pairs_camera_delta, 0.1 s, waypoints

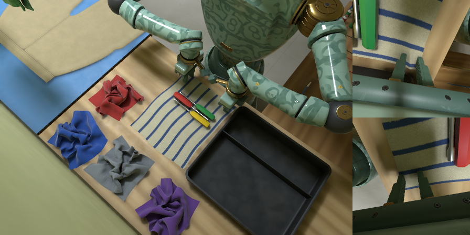R 47 -159 1080, 0 42 91, -66 69 -32, 26. L 197 -40 1029, -1 41 91, 65 -69 32, 21. Base. Camera 933, 1 -41 -91

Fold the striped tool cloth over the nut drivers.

R: position x=-1 y=+3 z=+2 rotation rx=+0.0 ry=-0.3 rz=-0.5 grip=-4 | L: position x=-1 y=+2 z=+2 rotation rx=+0.0 ry=+0.3 rz=-0.3 grip=-2 | base forward=+0 left=+0 turn_left=+0.0
